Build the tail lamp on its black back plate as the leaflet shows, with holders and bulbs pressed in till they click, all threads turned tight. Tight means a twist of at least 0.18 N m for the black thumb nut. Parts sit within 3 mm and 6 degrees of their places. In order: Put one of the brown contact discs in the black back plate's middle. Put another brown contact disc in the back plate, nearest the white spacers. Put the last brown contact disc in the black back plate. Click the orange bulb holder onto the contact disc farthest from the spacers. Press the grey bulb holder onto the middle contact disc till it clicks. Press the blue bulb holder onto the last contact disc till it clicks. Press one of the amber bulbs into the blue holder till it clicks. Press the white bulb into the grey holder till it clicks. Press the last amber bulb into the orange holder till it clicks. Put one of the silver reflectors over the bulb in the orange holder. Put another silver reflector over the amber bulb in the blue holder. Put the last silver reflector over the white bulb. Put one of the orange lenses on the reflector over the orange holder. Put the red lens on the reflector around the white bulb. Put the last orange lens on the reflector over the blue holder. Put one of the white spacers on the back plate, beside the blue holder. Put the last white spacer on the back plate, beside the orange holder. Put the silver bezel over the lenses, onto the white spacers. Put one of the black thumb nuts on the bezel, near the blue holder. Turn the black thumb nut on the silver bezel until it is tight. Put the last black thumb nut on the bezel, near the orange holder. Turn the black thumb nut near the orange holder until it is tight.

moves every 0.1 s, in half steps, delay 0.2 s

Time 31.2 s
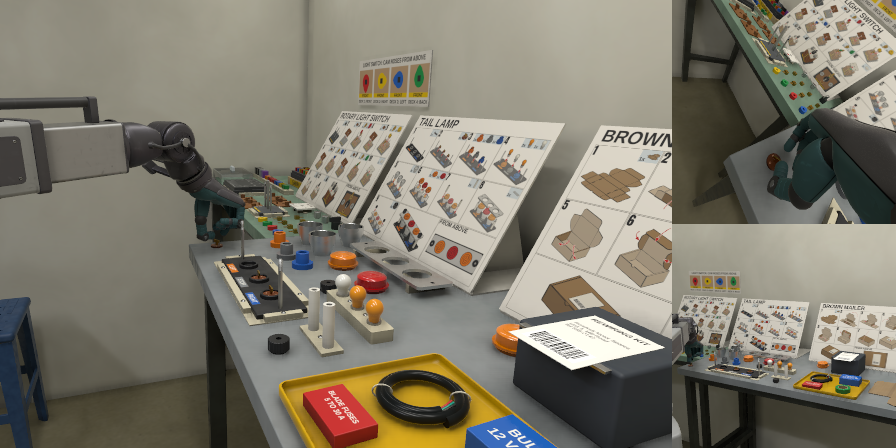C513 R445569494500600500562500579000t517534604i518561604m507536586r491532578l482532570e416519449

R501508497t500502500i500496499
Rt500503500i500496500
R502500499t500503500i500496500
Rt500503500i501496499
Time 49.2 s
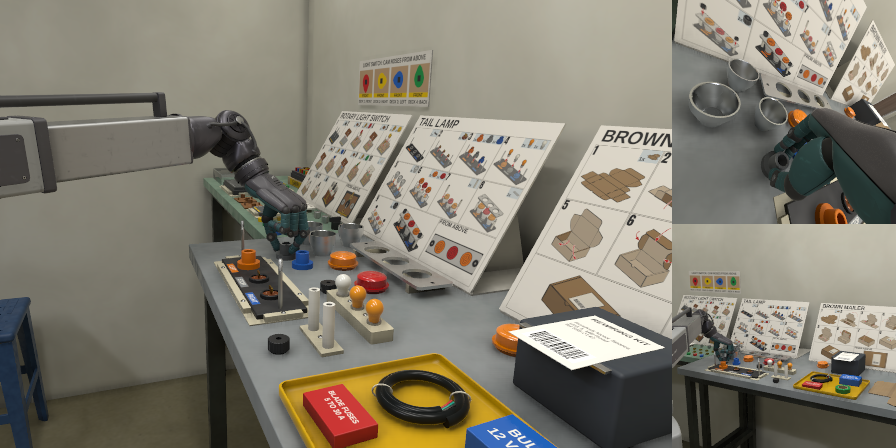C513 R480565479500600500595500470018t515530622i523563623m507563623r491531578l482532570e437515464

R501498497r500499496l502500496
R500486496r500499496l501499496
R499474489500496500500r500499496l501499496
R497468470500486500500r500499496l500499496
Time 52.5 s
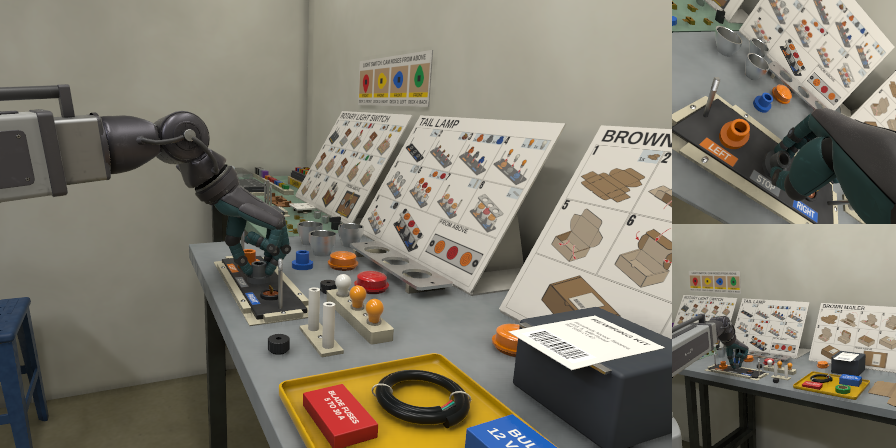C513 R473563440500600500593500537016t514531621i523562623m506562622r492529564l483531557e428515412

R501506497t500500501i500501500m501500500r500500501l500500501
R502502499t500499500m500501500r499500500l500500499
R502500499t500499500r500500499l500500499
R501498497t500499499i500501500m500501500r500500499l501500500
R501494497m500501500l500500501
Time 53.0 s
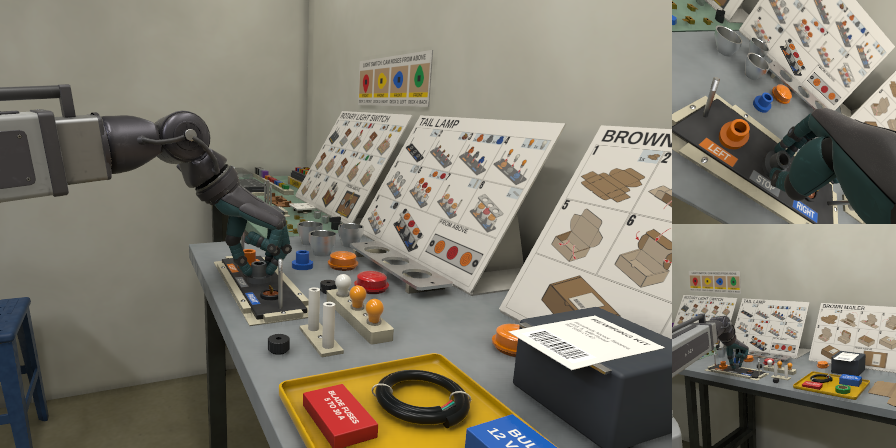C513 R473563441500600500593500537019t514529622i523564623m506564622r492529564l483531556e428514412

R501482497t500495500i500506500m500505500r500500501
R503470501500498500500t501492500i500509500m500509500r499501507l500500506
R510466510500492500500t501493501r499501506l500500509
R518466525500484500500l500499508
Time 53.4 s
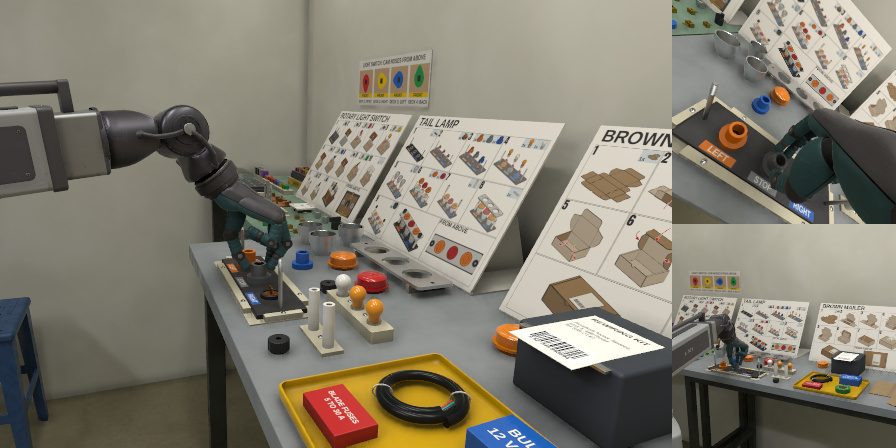C513 R473559441500600500593500538029t514525621i523569623m506569622r492529567l483531558e428511412

R528478540500474500500r500501503l500501507
R535488554500466500500r500501503
R538496559500464500500r500501503l500502505
R539502561500464500500m500501500r500501503l500501502
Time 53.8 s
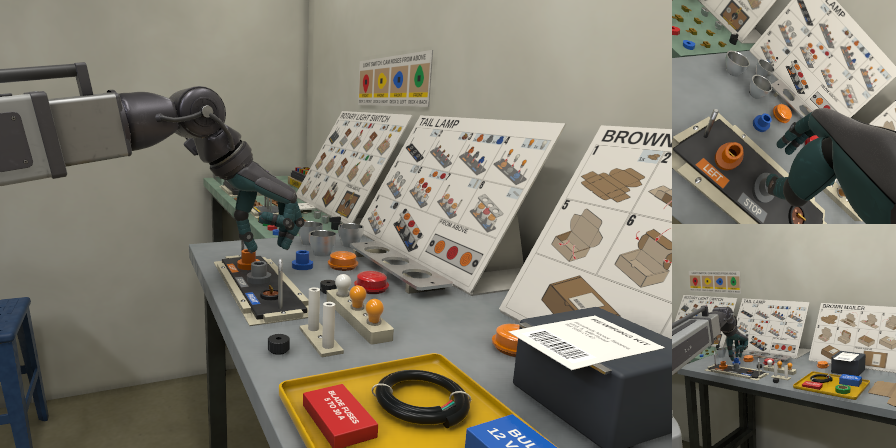C513 R478554449500600499584500554037t515521622i523573623m506573622r492530574l482531567e437507417

R540510558502466499500r500501502l500501502
R537514553503468501500r500500502l500501502
R529516537503474501500
R518516522502484499500
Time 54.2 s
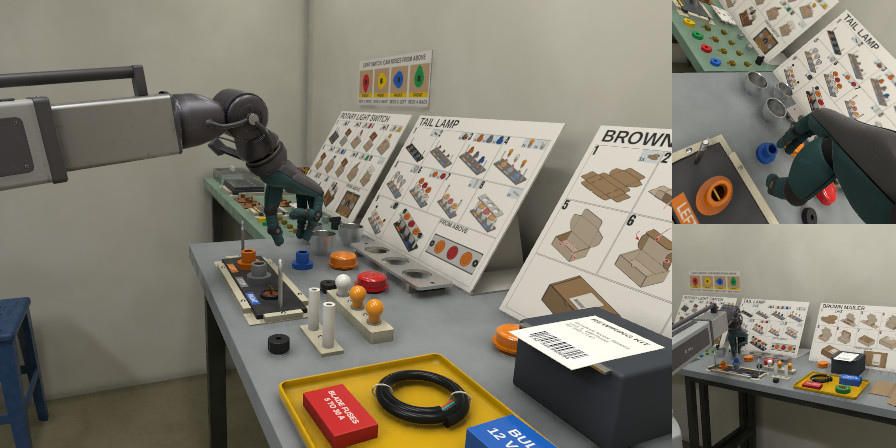C513 R486556463500600499567501574038t515521622i523574623m506574622r492532577l482532569e450508425

R509510509
R504504503500498500500
hold
hold
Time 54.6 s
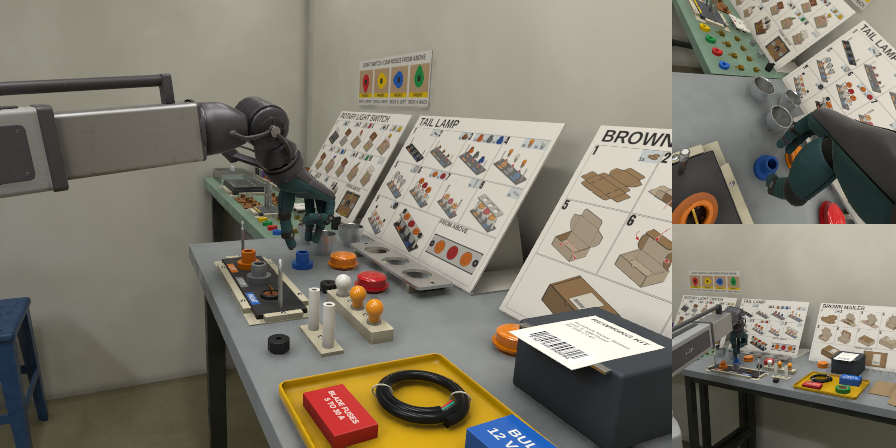C513 R488558466500600500561500579038t515521622i523574623m506574622r492531578l481533570e454509427

R501510497t500502500i500499500m500499500
R502520499t500506500i500496500m500496500
R502526499i500496500
R500526500t500505500i500495500m500496500
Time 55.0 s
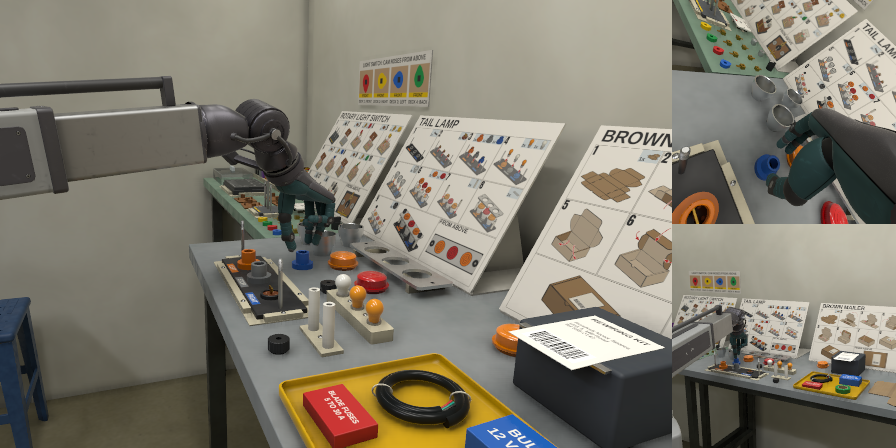C513 R488560466500600500561500579034t515523622i523572623m506573622r492531578l481533570e454511427

R500520500t500504500i500495500m500496500
R502512499t500504500i500495500m500496500
Rt500504500i500495500m500496501
R501500497t500505500i500495500m500496501
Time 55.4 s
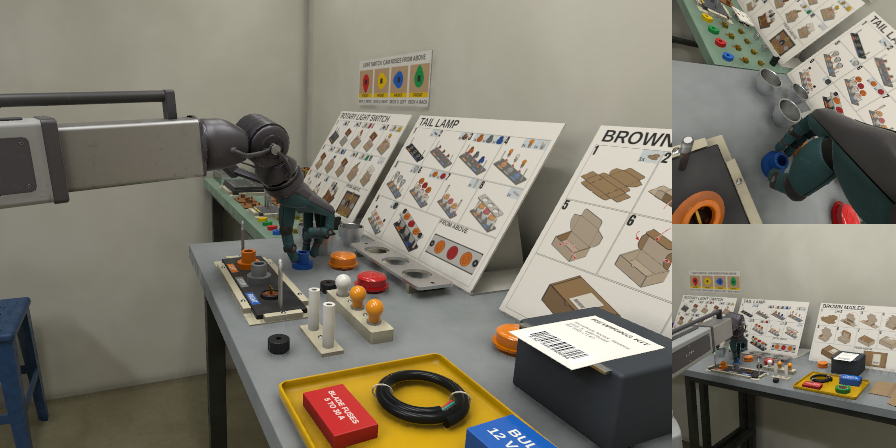C513 R488565466500600500561500579023t515529622i523566623m506568622r492531578l481533570e454515427

R501500497t500500499i500499500m500495500
Rt500501500i500499500m500499500
Rt501507498i500496500m500497499r500500499
Rt501513496i499494499m500496498r500499496l501499497
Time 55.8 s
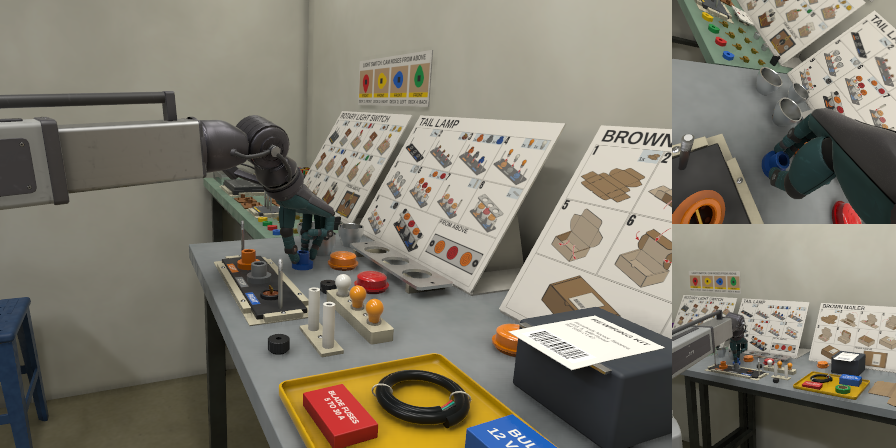C513 R488565466500600500561500579020t515529622i524564623m506564623r492531578l481533570e454515427

Rt501512496l502499496
Ri499495499m500495498r500499496
Rt501511497m500494498r500499496l502500496
Rr500499496l501499496
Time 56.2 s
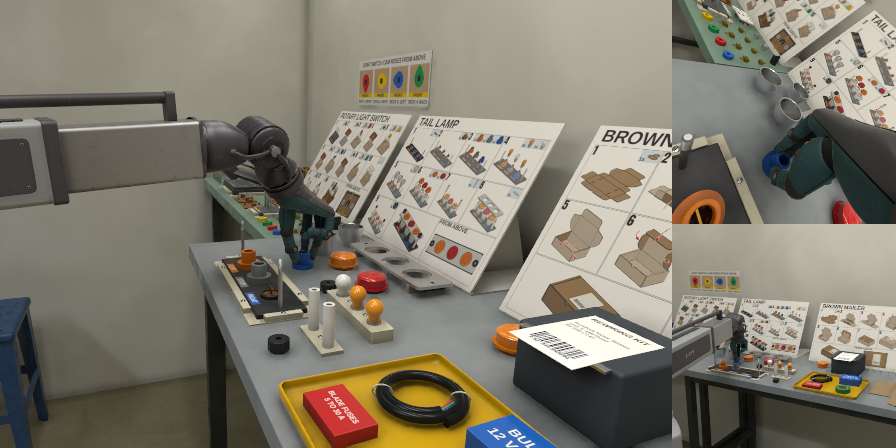C513 R488565466500600500561500579017t515531622i524562623m506564623r492530574l483532566e454515427

R502498499t501512497i499494499r500499496l501499496
R501486497r500499496l501499496
R501474488500498500500t502513496r500499496l501500496
R497468461500492500500m499494498r500499496
R491464432501484502500r500499496l500500498
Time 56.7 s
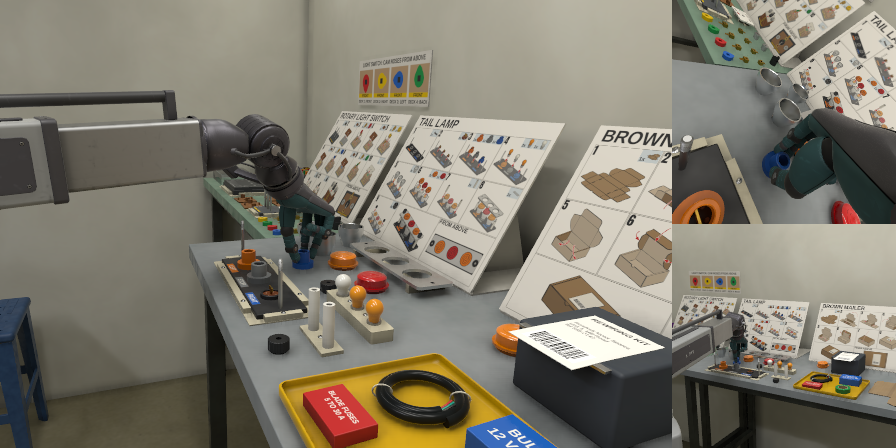C513 R488563466500600500561500579017t515531622i524562623m507564623r492529570l484530561e454513426

R484470411501480502500t502514495m500493497r500500496l500500498
R479478400500478500500t502515494i499493498
R475486398500476500500t502515495
R473494397500474500500t501514495r499501498
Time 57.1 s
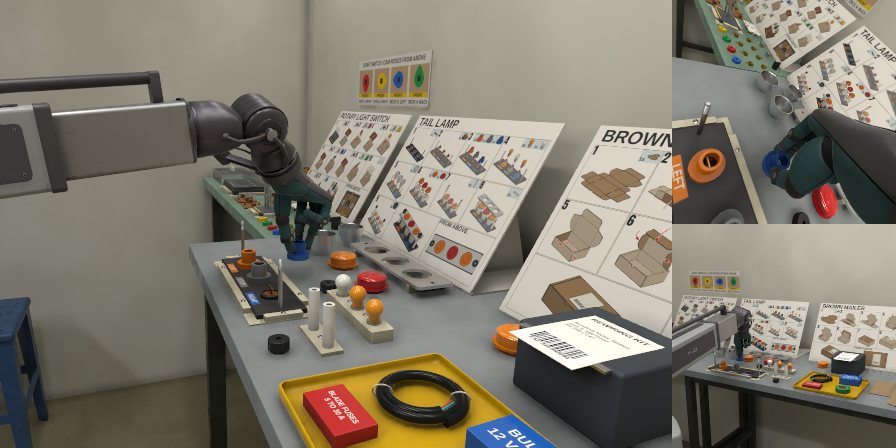C513 R486556450500600500551500586016t515532622i524562623m506564623r492528565l483531557e452508409

R478506403498476501500m499492497
R483518412498480501500
R491526444499486503500
R498528474
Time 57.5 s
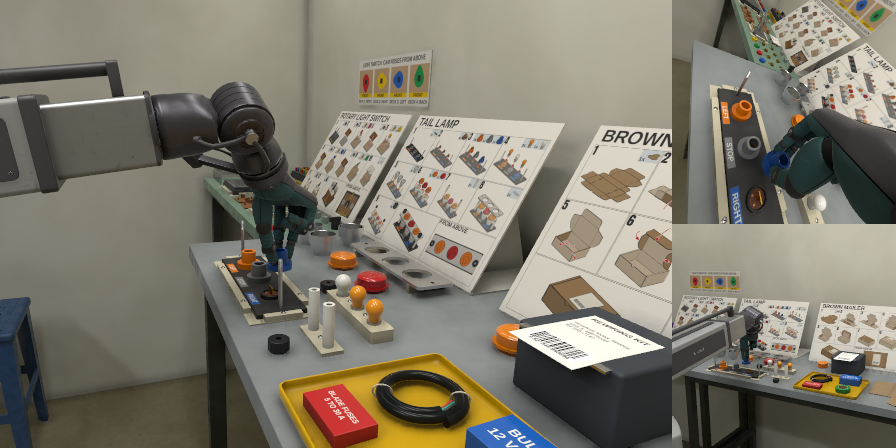C513 R480556429501600501535499594016t515532622i524562623m506564623r492529564l483531556e450509390

R502518490
hold
hold
hold
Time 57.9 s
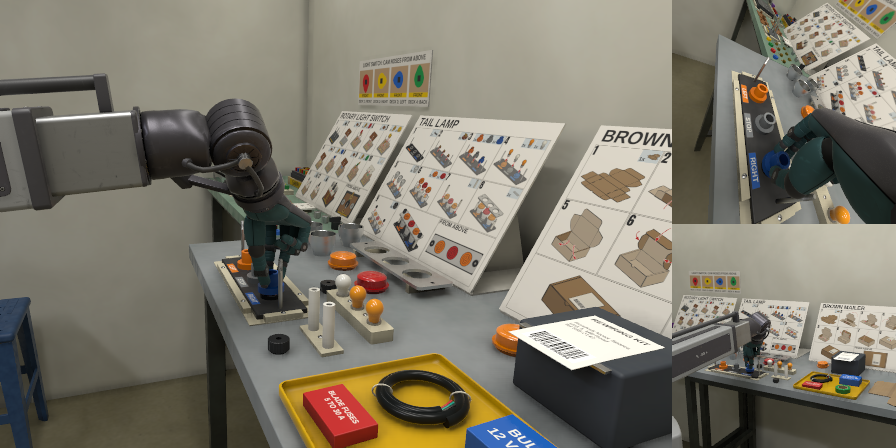C513 R479560424500600501531499595016t515532622i524562623m506564623r492529564l483531556e451512387

Rt502518493i498490498m500490496
R502502499t502519493
R503506501m500489496r500500498
R502508499t502520492
R501512497
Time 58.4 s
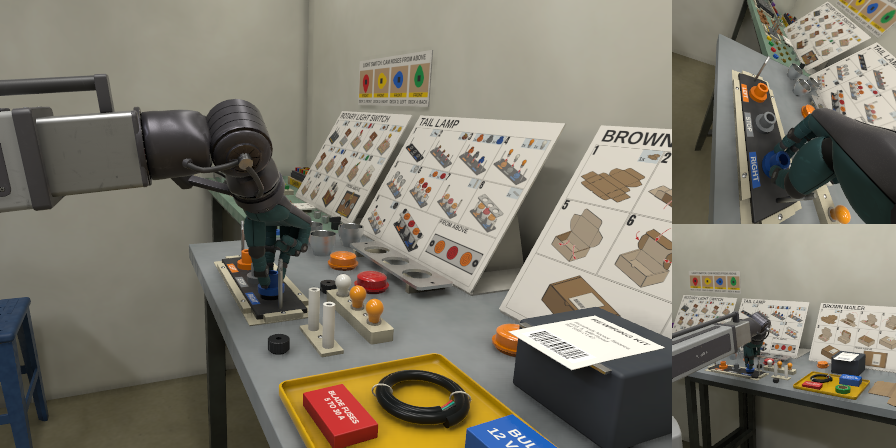C513 R479561424500600500531500595015t515532622i524561623m506564623r492529564l483531556e451512388

R501514497
R502516499
R504518498
R504518498
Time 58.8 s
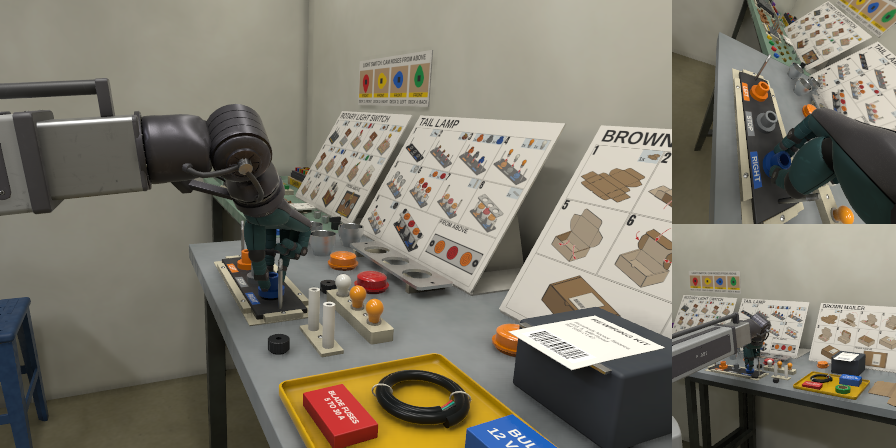C513 R479562424500600501531499595015t515532622i524561623m506564623r492529564l483531556e451514388

R504520498
hold
hold
R504512498t501510497i499495499m500495498r500500499
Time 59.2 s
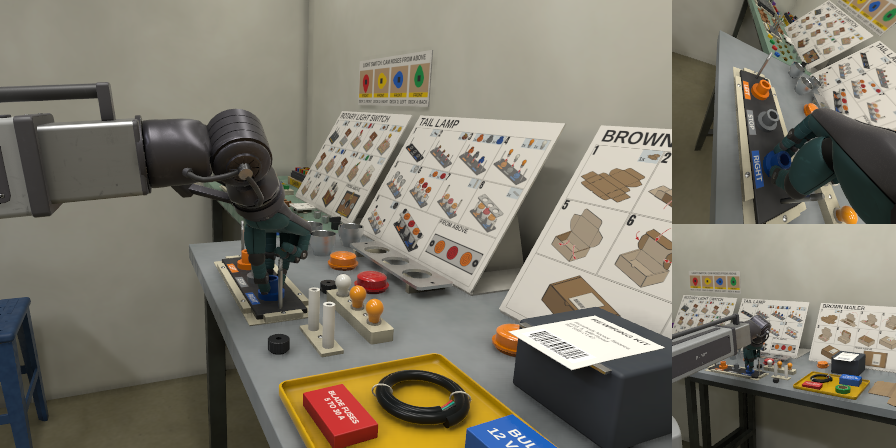C513 R479563424500600500531500595015t515532621i524561623m506563623r492529564l483531556e451514388

R503508496t500501500i500501500m500501500r500499500
R503504496t500499500r499500500
R501500497r500500499
R502498499t500499500i499500500m500501500r500501499
R502494499t500499500i500501500m500501500
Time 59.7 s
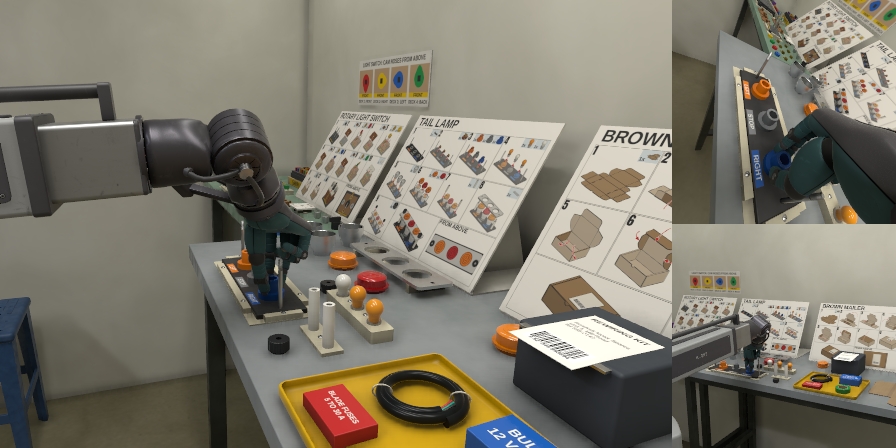C513 R479563424500600500531500595019t516530622i524563623m507565623r492528565l483531556e451514388

R503482496t500495500i500505500m500505500r500500501l500500501
R505464497t500491500i500513500m500508500r500500505l500500505
R521444500500506500500i500510500r499501509l500499507
R540432499500516500500t500496500i500505500l499501507
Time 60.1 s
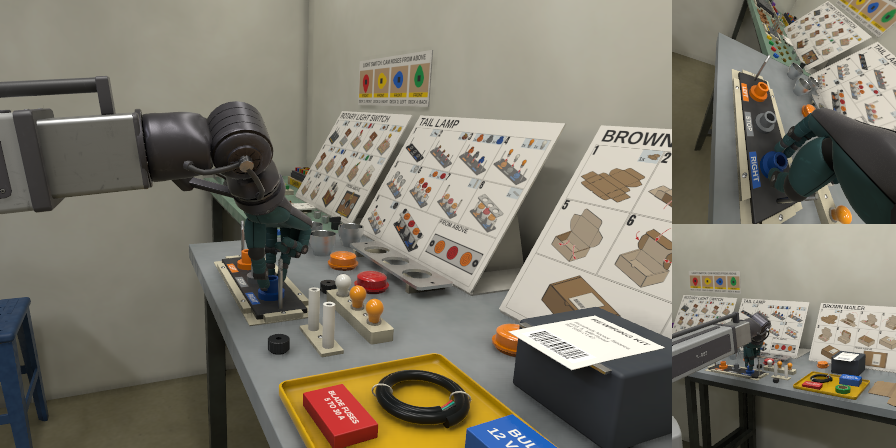C513 R480559424500600500531500595029t515525622i524569623m507570623r492529566l483530558e451511388

R560446489500526500500r499502506l500501505
R574468477500534500500r500502504
R572488462500538500500r500501504l500501506
R565502447500538500500
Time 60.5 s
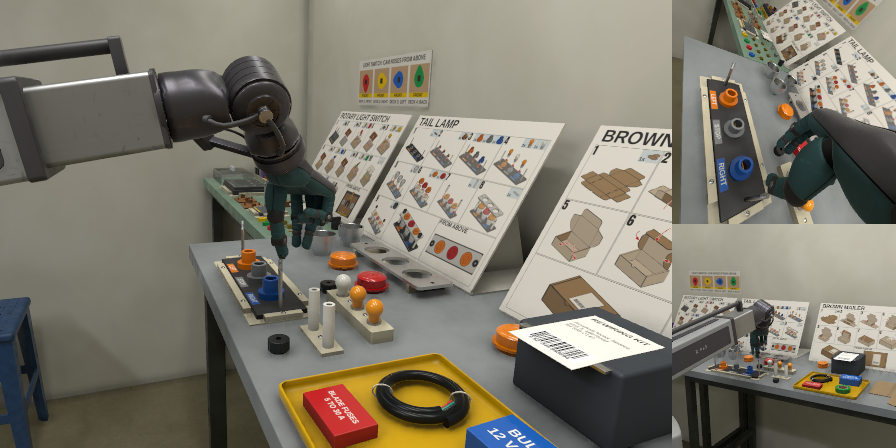C513 R492547422500600500548500588038t515521622i524574623m507574623r491531575l482531565e458501388

R559512437500538500500l500501504
R556518434499538498500l500501502
R557522436499538498500
R554524444499536498500
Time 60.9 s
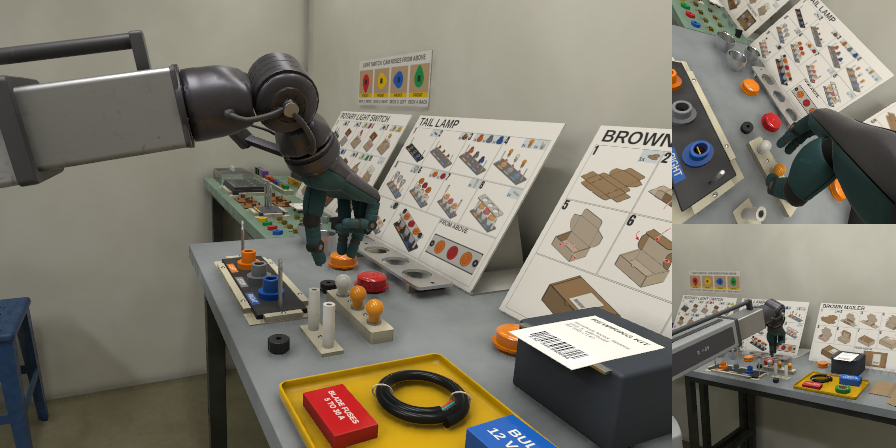C513 R505549409499600500571501571038t515521622i524574623m507574623r491531578l482532570e465502381

R544522459499528498500
R530516475499518498500
R516508487
hold
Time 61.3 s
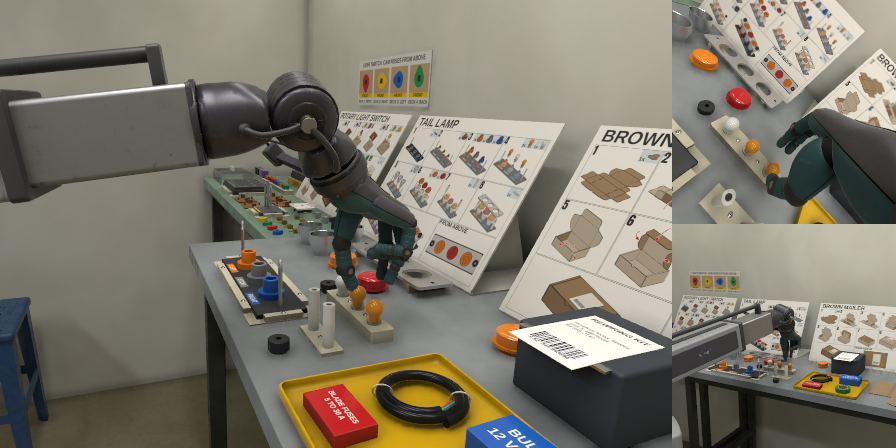C513 R515553401499600500584500554038t515521622i524574623m507574623r491531578l482532570e469505377

hold
hold
hold
R499510498t500501500i500497500m500498500
R499520498t500505500i500493500m500495500
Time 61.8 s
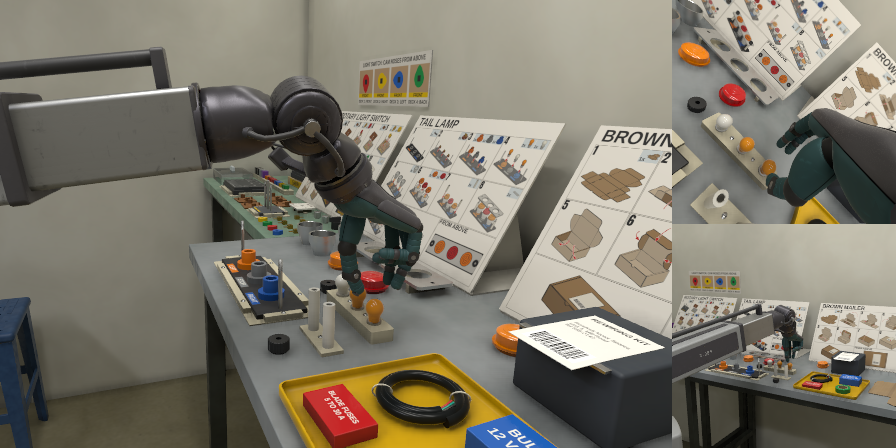C513 R515553400500600500584500554038t515521622i524574623m507574623r491531578l482532570e469506377

R501526497m500495500
R501528497t500504500i500493500m500495500
R501522497t500504500i500493499m500495500
R501512497i500493499m500495500
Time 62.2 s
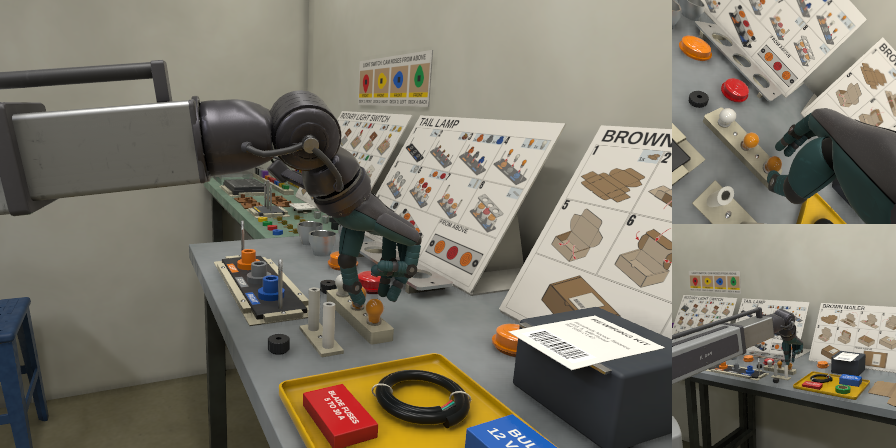C513 R515559400500600500584500554027t515526622i524567623m507568623r491531578l482532570e469510377

Rt499504500i500495499m500495500
R500502500t499504500m500495500
Rt500499500i500503501m500495500
Rt500502499i500502500m500499499
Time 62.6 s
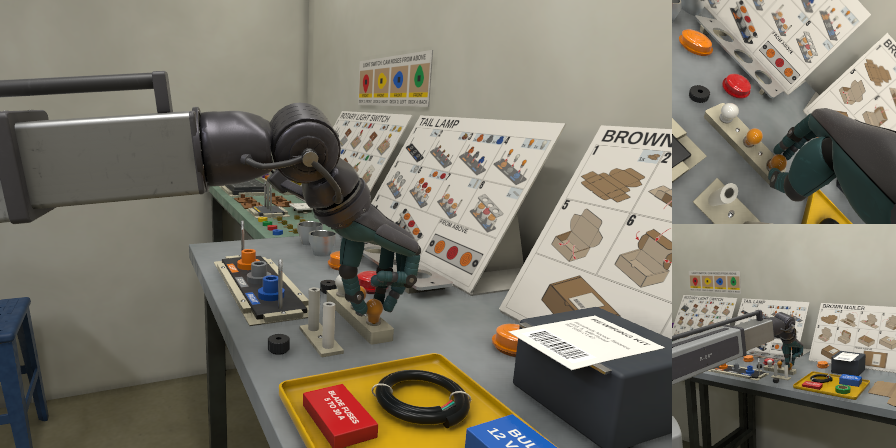C513 R515560400500600500584500554017t515529622i524561622m507562623r491531578l482532570e469511377

Rt501507498i499499500m500497498r500500498l501500499
Rt501508498r500499496l501499496
Rt500505499i500499500
R501502497t500505499i500498500m499496499r500499496l501499496
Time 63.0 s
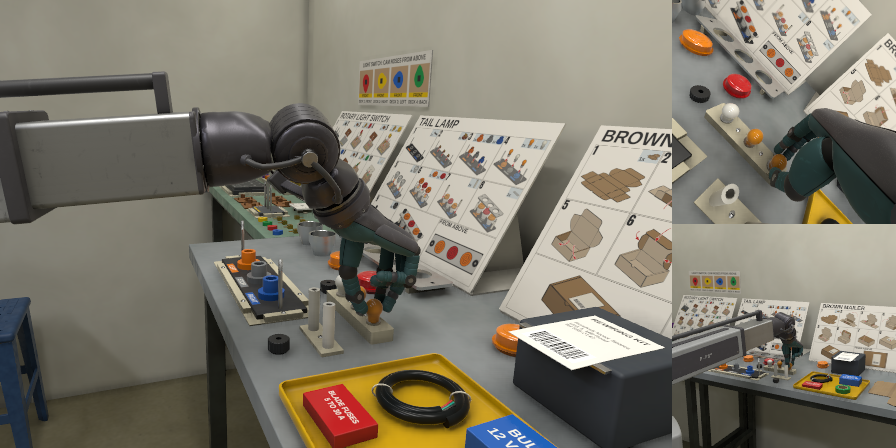C513 R515560400500600500584500554017t515530621i523562623m507562623r491531577l482532569e469512377

Rt500506498i500497499m499495498r500499496l501499496
Rt500507498r500499496l501500496
Rt500508498i499496499m500494498r500499496l501500496
Rr500499496l501500497
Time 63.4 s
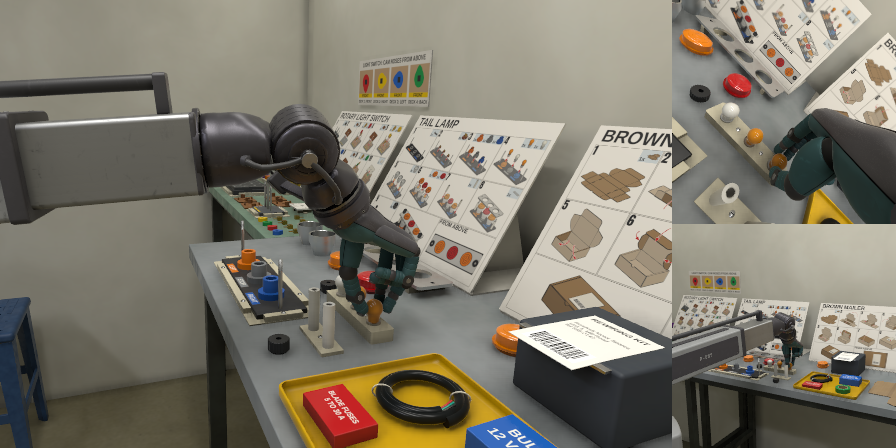C513 R515561400500600500584500554016t515531621i524562622m506562623r492530572l483531563e469512377

R502498499r500499496l501500497
R502488499t500507498r500499496
R500476500
R488470504500498500500r500500497l500500499
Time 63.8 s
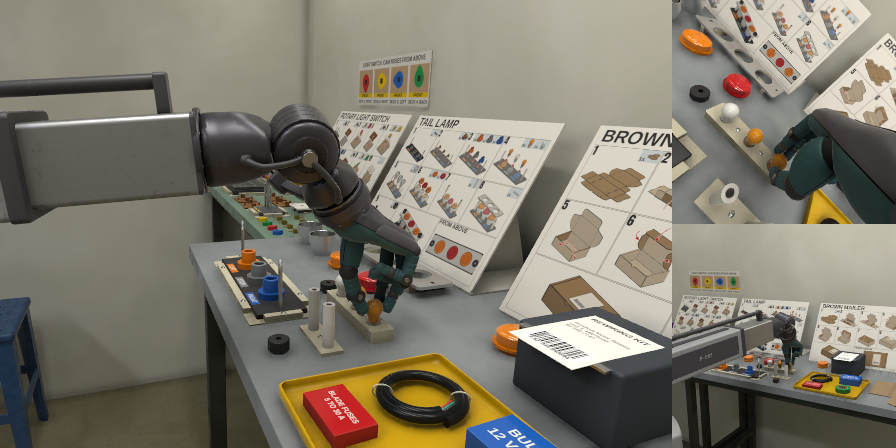C513 R515559400500600500584500554016t515531622i523561622m506562623r492528568l484531559e469511377

R474468511500494500500
R456466528500488500500
R439468543501482502500
R432472556501478502500t500508497r500501497
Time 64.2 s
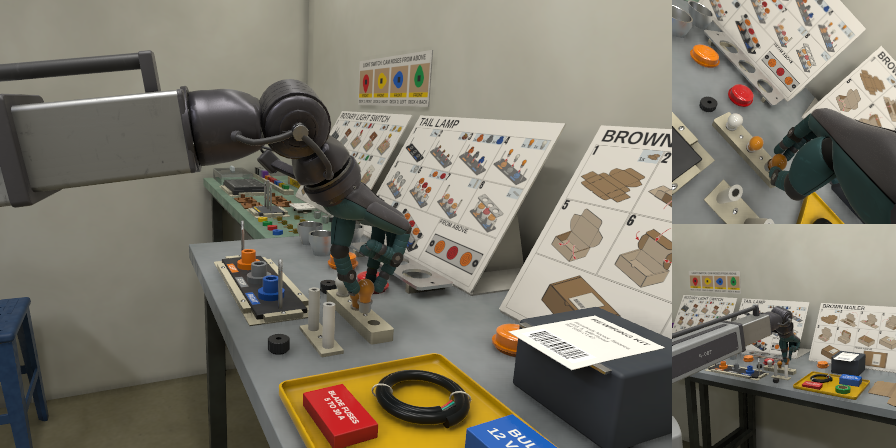C513 R509553403500600499582500558016t515531622i523561622m506562623r492528566l483531558e464505379

R433476561500476500500t500510497m500494498
R429482563501476502500t500511497i500496499m500493498l501500500
R429490558501478502500
R431500545501480502500i499495499m499493497
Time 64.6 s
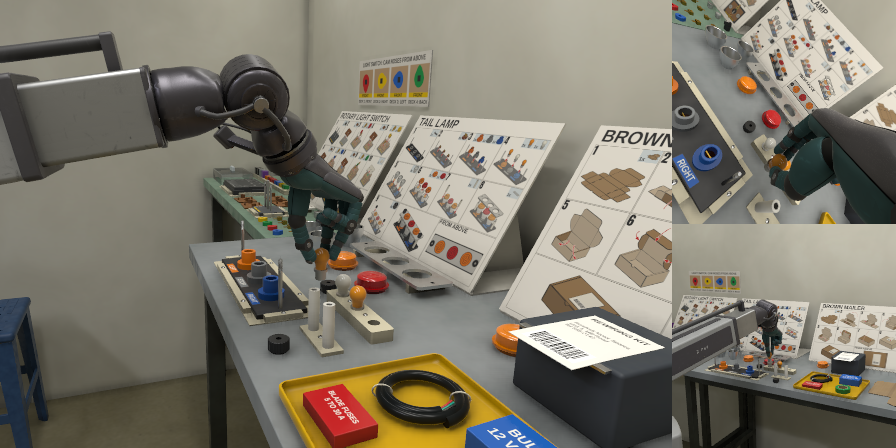C513 R493547416500600499571500571015t515531621i524561622m507562623r492529565l483531557e453501386

R437510531503482501500
R461518516
R484522504501496502500
R497516499
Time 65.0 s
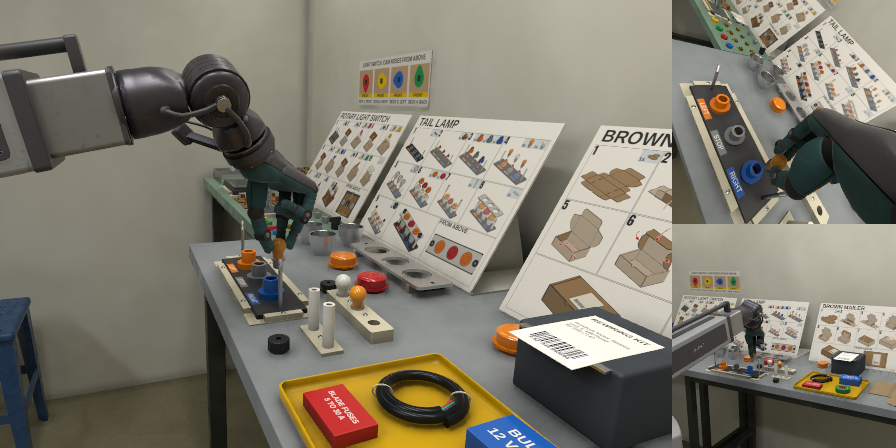C513 R480549424501600500562500579015t515531622i523561623m506561623r492529565l483531557e443503390

hold
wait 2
R502502499
R500506500
R500508500
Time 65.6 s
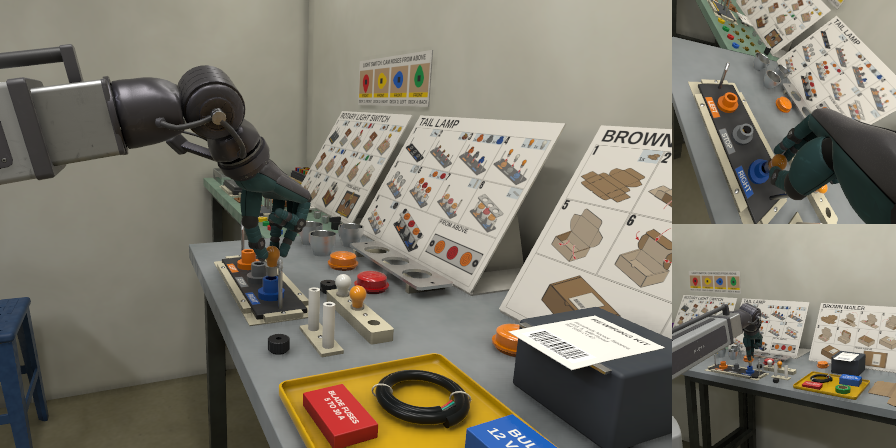C513 R480551424500600500561500579015t515531622i523561623m506561623r492529565l483531557e443504390

R502508499t499511496
R502506499
R501504497
R501504497
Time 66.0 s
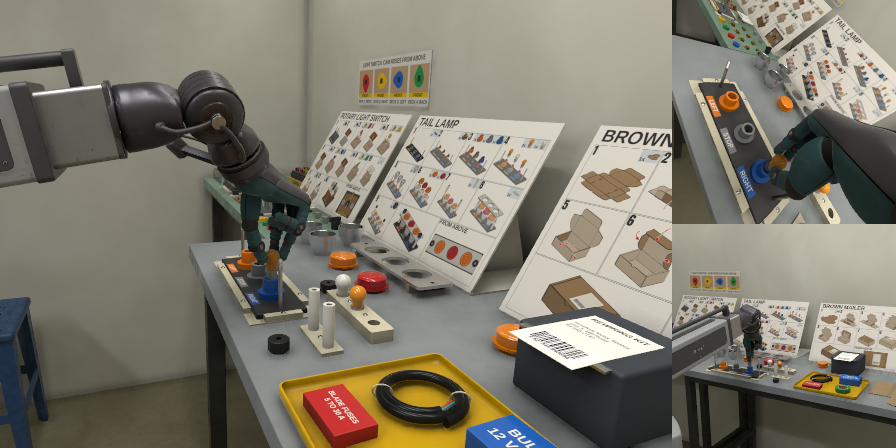C513 R480552424500600500561500579015t515531622i523561623m506561623r492529565l483531557e443506390

hold
R502500499
hold
Rt500513496i499494499m500491497
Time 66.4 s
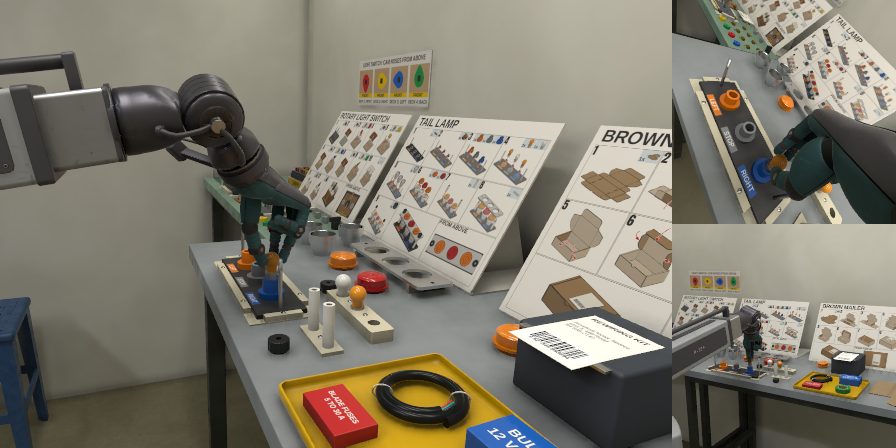C513 R480553424500600500561500579015t514531621i523561623m506562623r492529565l483531557e443506390

R502504499t501521492i499490497m500487494
R502508499t502523491i499489497m500486494
R501510497t502525490i498489496m499485493
R501510497i498489497
R502510499
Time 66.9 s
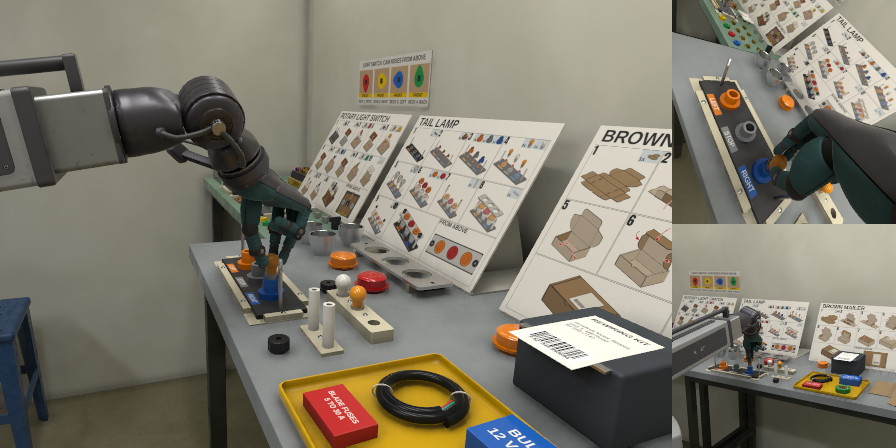C513 R480554424500600500561500579014t514531621i524560622m507561623r492529565l483531557e443507390

R502514499
R504518498
R504520498
Rt504525490m500487495
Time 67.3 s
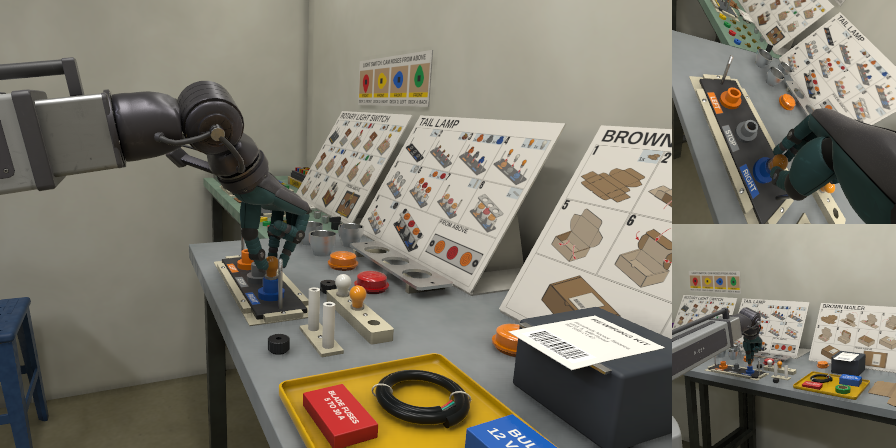C513 R479555424500600500561500579013t514532621i524559622m505560622r492529565l483531557e443508390

R503518496
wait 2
R504512498t502513496i499495499m500493498r500500499
R502508499t499500500i499500500m500500499r500500501l500500501
R501504497t500499500i500501500m500501500r499500500l499500500
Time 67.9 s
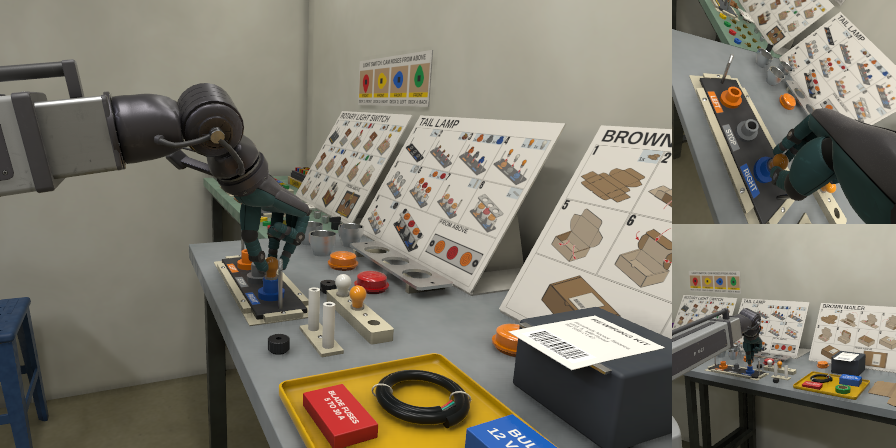C513 R480555424500600500561500579013t514531621i524559622m505560623r492529565l483531557e443508390

R501500497m500501500r500500499l500500499
R501496497i500501500m500501500r500500499l501500500
R501494497t500500499i500501500m500501500l501500500
R502484499t500496500i500505501m500505500r500500501l500500501
